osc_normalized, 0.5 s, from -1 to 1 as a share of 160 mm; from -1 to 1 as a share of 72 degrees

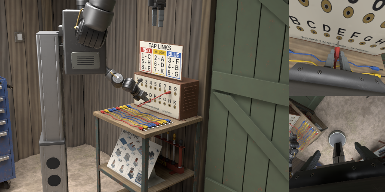R 379 -77 1444, 0 0 -100, 0 -100 0, 110. L 477 543 897, 67 37 -64, 48 -88 0, 17. Base. Camera 0 -1576 1510, 20 94 -26, 98 -21 2

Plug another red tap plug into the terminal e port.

[0.000, 0.000, 0.000, 0.000, 0.000, 0.000, -1.00, 0.011, 0.006, -0.013, 0.000, 0.000, 0.000, 1.00, 0.000, 0.000, 0.000]
